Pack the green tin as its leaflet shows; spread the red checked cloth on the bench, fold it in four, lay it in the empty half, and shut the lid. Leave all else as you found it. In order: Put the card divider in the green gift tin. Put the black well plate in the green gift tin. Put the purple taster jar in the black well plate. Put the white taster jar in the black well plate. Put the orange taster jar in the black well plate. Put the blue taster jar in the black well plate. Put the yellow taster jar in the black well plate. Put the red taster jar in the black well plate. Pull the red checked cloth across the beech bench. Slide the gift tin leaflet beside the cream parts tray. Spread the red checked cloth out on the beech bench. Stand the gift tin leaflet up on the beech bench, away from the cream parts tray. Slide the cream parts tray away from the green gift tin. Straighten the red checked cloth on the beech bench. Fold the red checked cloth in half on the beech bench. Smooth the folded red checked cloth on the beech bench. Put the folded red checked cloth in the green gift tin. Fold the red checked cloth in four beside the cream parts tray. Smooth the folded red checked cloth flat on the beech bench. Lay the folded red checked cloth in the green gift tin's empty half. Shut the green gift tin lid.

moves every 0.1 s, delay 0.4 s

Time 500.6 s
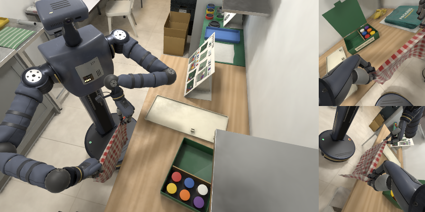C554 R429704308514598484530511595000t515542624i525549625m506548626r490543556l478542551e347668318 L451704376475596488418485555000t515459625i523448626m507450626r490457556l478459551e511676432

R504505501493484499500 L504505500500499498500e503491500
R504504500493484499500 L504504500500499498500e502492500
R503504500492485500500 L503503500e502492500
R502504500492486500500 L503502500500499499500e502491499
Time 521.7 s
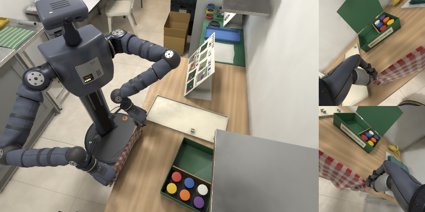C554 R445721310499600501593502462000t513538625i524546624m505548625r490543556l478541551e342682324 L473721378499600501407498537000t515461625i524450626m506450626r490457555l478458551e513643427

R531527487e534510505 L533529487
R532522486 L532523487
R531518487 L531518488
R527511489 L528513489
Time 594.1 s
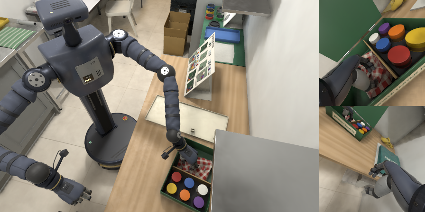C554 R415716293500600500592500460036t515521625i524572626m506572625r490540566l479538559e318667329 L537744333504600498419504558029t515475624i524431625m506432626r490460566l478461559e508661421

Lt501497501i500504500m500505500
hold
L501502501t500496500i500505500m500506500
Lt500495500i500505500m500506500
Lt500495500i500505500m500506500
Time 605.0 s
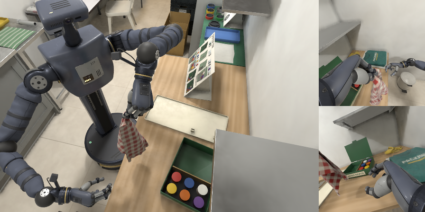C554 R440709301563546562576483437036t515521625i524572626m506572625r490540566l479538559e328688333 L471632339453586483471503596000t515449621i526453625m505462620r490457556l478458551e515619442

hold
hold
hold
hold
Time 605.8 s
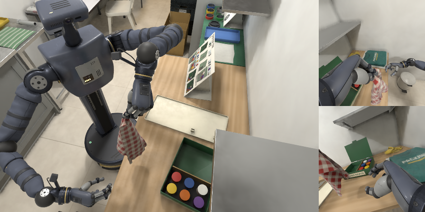C554 R440709301563546562576483437036t515521625i524572626m506572625r490540566l479538559e328688333 L471632339453586483471503596000t515449621i526453625m505462620r490457556l478458551e515619442

hold
hold
hold
hold
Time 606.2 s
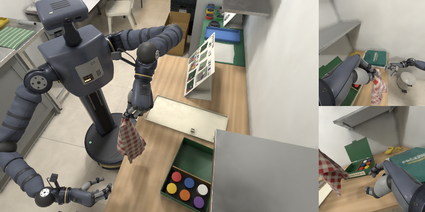C554 R440709301563546562576483437036t515521625i524572626m506572625r490540566l479538559e328688333 L471632339453586483471503596000t515449621i526453625m505462620r490457556l478458551e515619442

hold
hold
hold
hold
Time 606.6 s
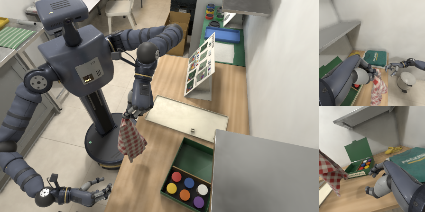C554 R440709301563546562576483437036t515521625i524572626m506572625r490540566l479538559e328688333 L471632339453586483471503596000t515449621i526453625m505462620r490457556l478458551e515619442

hold
hold
hold
hold
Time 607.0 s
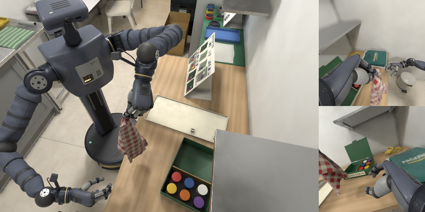C554 R440709301563546562576483437036t515521625i524572626m506572625r490540566l479538559e328688333 L471632339453586483471503596000t515449621i526453625m505462620r490457556l478458551e515619442

hold
hold
hold
R508499506503499500500
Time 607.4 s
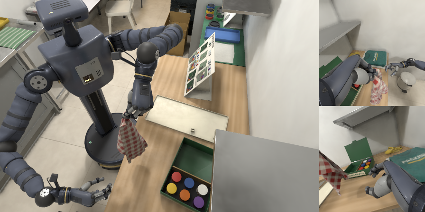C554 R440709301563546562576483437036t515521625i524572626m506572625r490540566l479538559e328688333 L471632339453586483471503596000t515449621i526453625m505462620r490457556l478458551e515619442

R516499513508497500500
R526500520512495500500
R532500525514495500500
R532499527514495500500
R528498526511496500500
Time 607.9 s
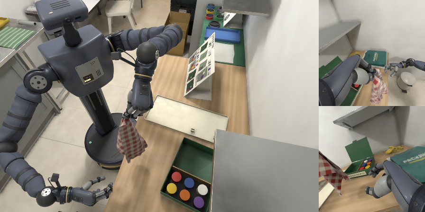C554 R442708302562544565576485437036t515521625i524572626m506572625r490540566l479538559e328688332 L471632339453586483471503596000t515449621i526453625m505462620r490457556l478458551e515619442

R523498523507497500500
R518497521504499500500e509501498
R515497520e505499498
R513497518e504499498
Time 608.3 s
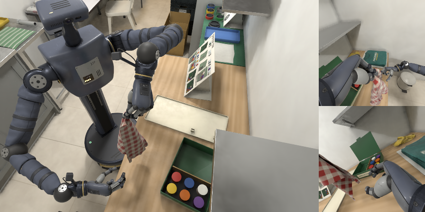C554 R454708313557530577581497441036t515521625i524572626m506572625r490540566l479538559e338693331 L472632339453586483471503596000t515449621i526453625m505462620r490457556l478458551e515619442

R512497518500500500500
R510497515
R506498509
hold
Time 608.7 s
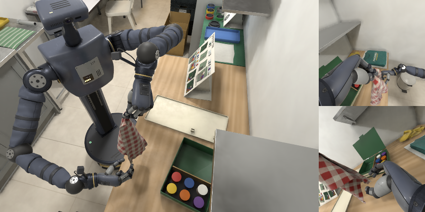C554 R462707322555526579582500443036t515521625i524572626m506572625r490540566l479538559e343694331 L471632339453586483471503596000t515449621i526453625m505462620r490457556l478458551e515619442

hold
hold
hold
hold
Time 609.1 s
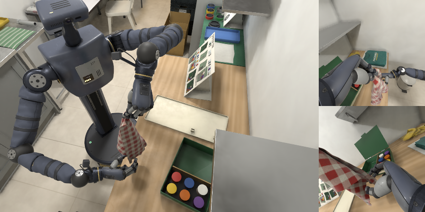C554 R466706328555526579582500443036t515521625i524572626m506572625r490540566l479538559e344694330 L471632339453586483471503596000t515449621i526453625m505462620r490457556l478458551e515619442

hold
hold
Rt500501500i500499500
Rt500505500i500494500m500496500
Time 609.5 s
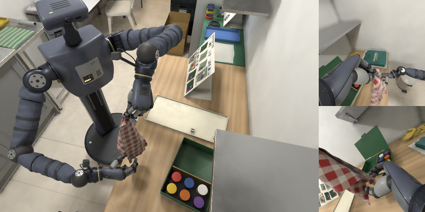C554 R466706327555526579582500443036t515521625i524572626m506572625r490540566l479538559e344694330 L471632339453586483471503596000t515449621i526453625m505462620r490457556l478458551e515619442

Rt500505500
Rt500505500i500494500m500496500
Rt500505500i500494500m500496500
Rt500505500i500494500m500496500
Rt500505500i500494500m500496501
Rt500504500i500494500m500496501
Rt500505500i500494500m500495500
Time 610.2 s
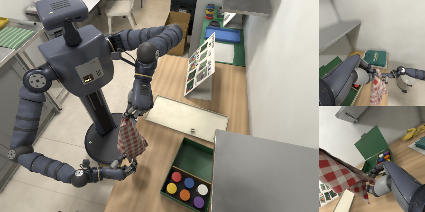C554 R466706327555526579582500443025t515527625i524565626m506568625r490540566l479538559e344694330 L471632339453586483471503596000t515449621i526453625m505462620r490457556l478458551e515619442

Rt500505500i500494500m500494500
Rt500505500i500494500m500494500
Rt500505500i500493499m500494500
Rt500505499i499493498m500494499
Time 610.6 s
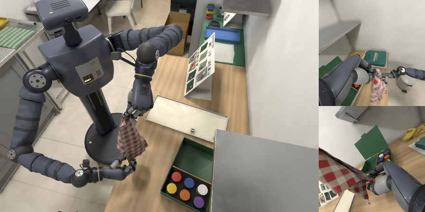C554 R466706327555526579582500443012t515533625i524558626m506563626r490540566l479538559e344694330 L471632339453586483471503596000t515449621i526453625m505462620r490457556l478458551e515619442

Rt500505500m500494500
Rt500506500m500494500
Rt500507499m500494499
Rt501505498i499498499m500497498
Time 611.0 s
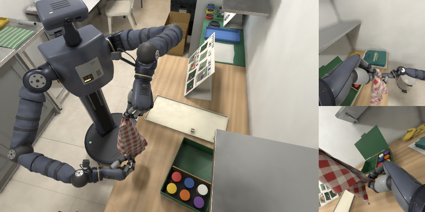C554 R466706327555526579582500443000t515538625i524550626m506555626r490540566l479538559e344694330 L471632339453586483471503596000t515449621i526453625m505462620r490457556l478458551e515619442

Rt502514495i498494498m499493496r500500498l500501499
Rt502522491i497490496m498490494r500500497l501500497
Rt503526489i496488495m498488493r500500497l501500497
Rr500500497l501500497
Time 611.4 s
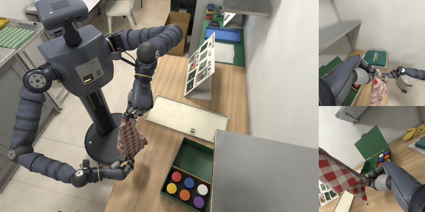C554 R466706327555526579582500443000t514539626i524550625m507551627r490540566l479538559e344694330 L471632339453586483471503596000t515449621i526453625m505462620r490457556l478458551e515619442

Rt504524490r500500497l501500497
Rm502489494r500500497
Rr500500497l500500498
Rr500501497l500501498
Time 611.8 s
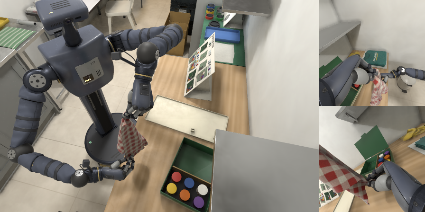C554 R466706327555526579582500443000t513541625i525548625m503550625r490540563l479539557e344694330 L471632339453586483471503596000t515449621i526453625m505462620r490457556l478458551e515619442

hold
Rr500501498l500501499
Rl500501499
Rr500501498
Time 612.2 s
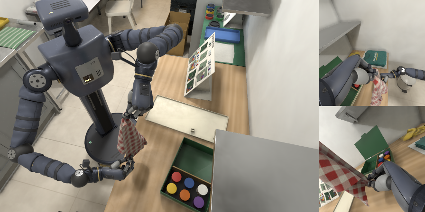C554 R466706327555526579582500443000t512541624i524548625m502550625r490540560l479539554e344694330 L471632339453586483471503596000t515449621i526453625m505462620r490457556l478458551e515619442

Rl500501499
Rr499501499
Rr499502499l500501499
hold
hold
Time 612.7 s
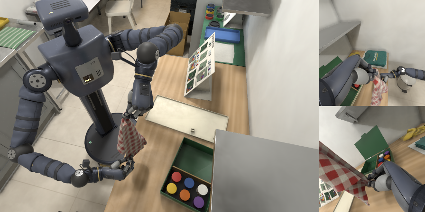C554 R466706327555526579582500443000t512541624i524548625m502550625r490541557l479541552e344694330 L471632339453586483471503596000t515449621i526453625m505462620r490457556l478458551e515619442

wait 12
R491497499 L495502506
R480493498 L488505513
R471490497 L481507520
R466488497 L476509525e504495516
R464487496499499500500 L476512527500499500500
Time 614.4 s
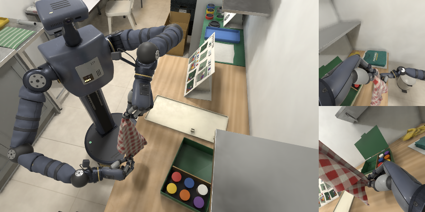C554 R466706327555526579582500443000t513541624i524548625m502550625r490543556l478542551e344694330 L471632339453586483471503596000t515449621i526453625m505462620r490457556l478458551e515619442

R465488495497498501500 L477515527501499500500
R468490493493497503500 L479519525502498499500
R472491491489496504500 L482522524503496499500
R478494491487495505500 L485526523503494499500
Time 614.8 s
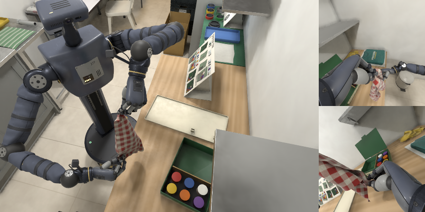C554 R455702326556526579582500442000t512541624i524547625m502550625r490543556l478542551e334691331 L464635346453586482471503595000t515449621i526453625m505462620r490457556l478458551e516618447

R483496491485494506500 L488529521504493499500e500495507
R487498492484494507500 L491531518505493499500e499496503
R489499492485495507500 L494534515505492499500e499498499
R491500492485495507500 L497536514506491498500
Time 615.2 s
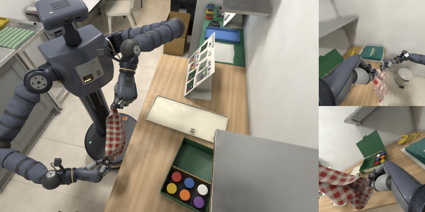C554 R441698323552536578584498445000t512541624i524547625m502550625r490543556l478542551e323683332 L455643357455587482467502594000t515449621i526453625m505462620r490457556l478458551e518617453

R492499492484494506500 L499536513506490498500
R493500493484494506500 L500536512506490498500
R494501494484495507500 L500536511506490498500
R495501494484495507500 L499536511506490498500
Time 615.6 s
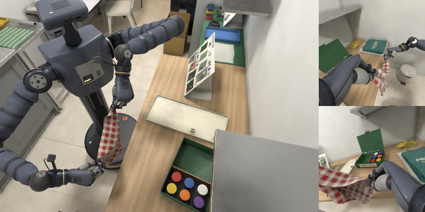C554 R434698319541557571588495453000t512542624i524547625m502550625r490543556l478542551e321676330 L451657365458589483456497590000t515449621i526453625m505462620r490457556l478458551e518616454

R495501493484495506500 L499536511506490498500e497504484
R496501494485494506500 L499536512506490498500e495504482
R496501495485494506500 L500536512506490498500e495507481
R497502495484495506500 L500536512506490498500
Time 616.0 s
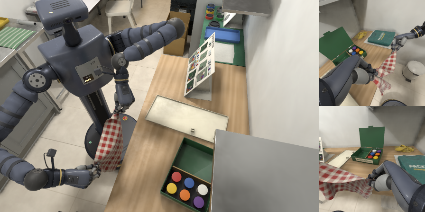C554 R430699316530576558592493462000t512542624i524547625m502550625r490543556l478542551e321672329 L451672371463591485444491582000t515449621i526453625m505462620r490457556l478458551e517618450

R497502494485495506500 L500534511505490498500
R497501496488496505500 L499527509504492498500
R498501497492497503500 L500519506503495499500
R498501498496499502500 L500510503502497499500
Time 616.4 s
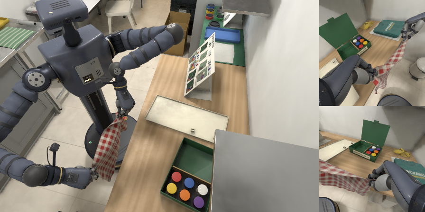C554 R428700312518589541596494471000t513542624i524547625m502550625r490543556l478542551e323670327 L451688376467594487432486572000t515449621i526453625m505462620r490457556l478458551e516621443

L500504502
hold
hold
R500499500
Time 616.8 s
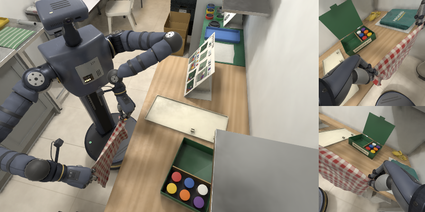C554 R426701310510596526597496478000t513542624i524548625m502550625r490543556l478542551e324669326 L451700379470595489424483562000t515448621i526453625m505462620r490457556l478458551e514626435

hold
hold
hold
hold
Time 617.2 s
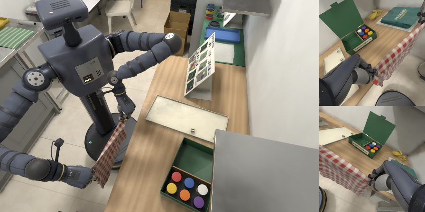C554 R426701310509597524597497478000t513542624i524548625m502550625r490543556l478542551e324669326 L451701380471595490423483561000t515448621i526453625m505462620r490457556l478458551e514626434

hold
hold
hold
hold
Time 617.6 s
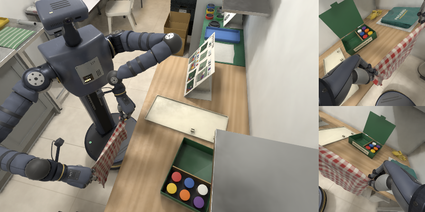C554 R426701310509597524597497478000t513542624i524548625m502550625r490543556l478542551e324669326 L451701380471595490423483561000t515448621i526453625m505462620r490457556l478458551e514626434

hold
hold
hold
hold
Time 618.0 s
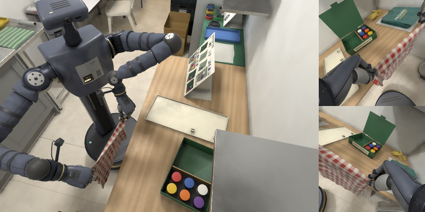C554 R426701310509597524597497478000t513542624i524548625m502550625r490543556l478542551e324669326 L451701380471595490423483561000t515448621i526453625m505462620r490457556l478458551e514626434

hold
hold
hold
hold
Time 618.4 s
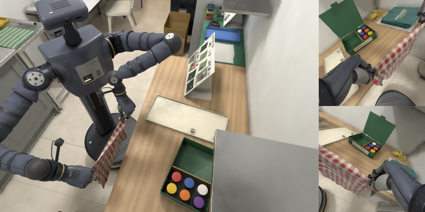C554 R426701310509597524597497478000t513542624i524548625m502550625r490543556l478542551e324669326 L451701380471595490423483561000t515448621i526453625m505462620r490457556l478458551e514626434

hold
hold
hold
hold
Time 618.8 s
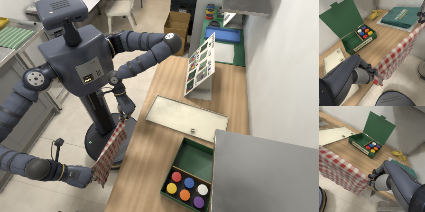C554 R426701310509597524597497478000t513542624i524548625m502550625r490543556l478542551e324669326 L451701380471595490423483561000t515448621i526453625m505462620r490457556l478458551e514626434

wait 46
R507507498e505502498 L508506499500500499500
R516515496501501499500e512508496 L517514497499500497500
R525522494502501498500 L526522496498499495500e507511507
R530527493502501498500 L531527495498498494500e508513507
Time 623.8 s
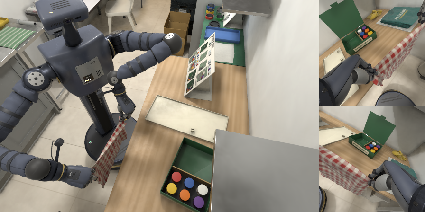C554 R426701310509597524597497478000t513542624i524548625m502550625r490543556l478542551e324669326 L451701380471595490423483561000t515448621i526453625m505462620r490457556l478458551e514626434

R532529493502501498500 L533529494498498494500e509516508
R532529493501502498500 L533530494498498494500e507518507
R532529493501502498500 L534530495497498494500e507517508
R532529493501502498500 L534529495497498493500
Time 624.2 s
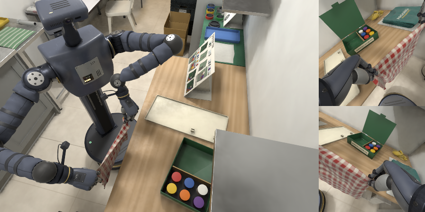C554 R432706308510596526597496477000t513542624i524548625m502550625r490543556l478542551e329672325 L457706378475596488422487561000t515448621i526453625m505462620r490457556l478458551e515629436

R532528493501502498500 L534528494498498493500
R531527493502502498500 L534528494498498494500
R531524492501501498500 L534525494498499494500e508524514
R532521493501501498500 L534521495498499495500e507524515
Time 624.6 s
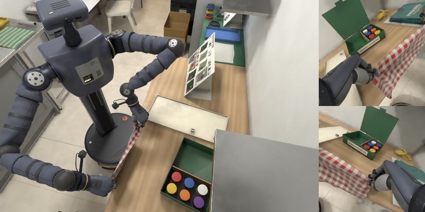C554 R446719306513595528597494475000t513542624i524548625m502550625r490543556l478542551e342681323 L471719375484597484419496559000t515448621i526453625m505462620r490457556l478458551e519636439

R533517494 L535518495498498495500
R532515493500501498500 L535516494498498496500
R531515493500501499500 L533515494499499496500e505519516
R531512492501502499500 L534513494499499496500e504516514
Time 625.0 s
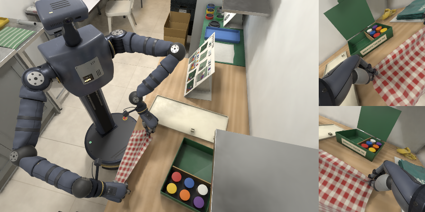C554 R460731303516594531596492473000t513542624i524548625m502550625r490543556l478542551e356688325 L485731372493598481418505557000t515448621i526453625m505462620r490457556l478458551e521645442

R532511493 L535513495498499496500
R532510493500501498500 L534511495498499496500
R528510494 L530510496499499497500
R521508495500501499500 L524508496499499498500
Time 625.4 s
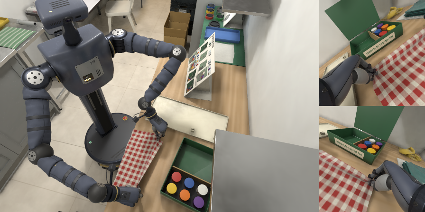C554 R474738300518593532596491472000t513542624i524548625m502550625r490543556l478542551e372690327 L500738370499598479417511555000t515448621i526453625m505462620r490457556l478458551e523652448

R511504497 L514505498
L506501500
R499500499 L502499501500500499500
hold
